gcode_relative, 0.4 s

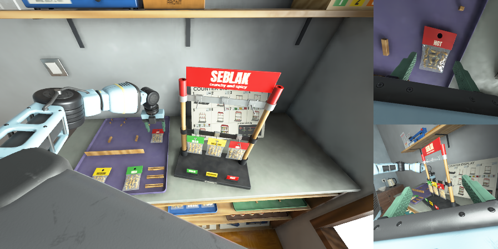R 362 -366 294, 40 90 18, 91 -40 -1, 101. L 556 380 63, -1 -1 -100, 41 -91 1, 75. Base. Head 21 42. Camera 112 30 584, 69 26 -67, 35 -94 0

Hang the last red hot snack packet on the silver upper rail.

T2 G91 G1 X-0.3 Y0.8 Z-21.4
